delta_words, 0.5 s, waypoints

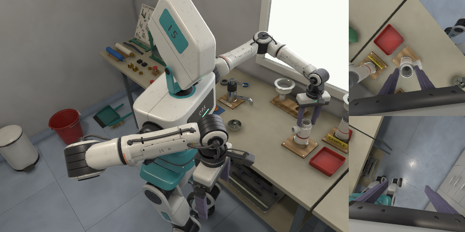R 34 702 431, 0 100 0, -53 0 -85, 128. L 520 968 952, 0 100 0, -100 0 -5, 55. Base. Camera 1133, -8 67 74, 99 11 0

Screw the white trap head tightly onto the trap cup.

R right 0 L right 0 ccw 4 close 16 B500500500
